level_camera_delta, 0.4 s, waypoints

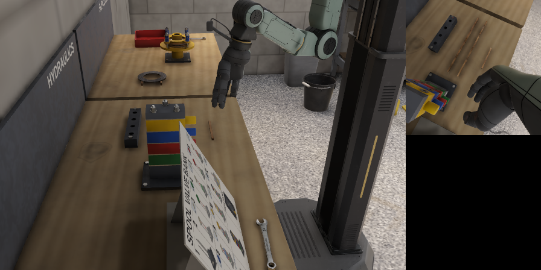R 53 503 1076, -21 74 -64, -6 64 76, 32, tips 19 30 148, 31 81 150, 8 81 149, -14 48 79. Base. Camera 733, 0 50 87, 100 -1 0

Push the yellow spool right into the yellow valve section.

R516501526500500500500t500500500i500500500m500500500r500500500 B500500500
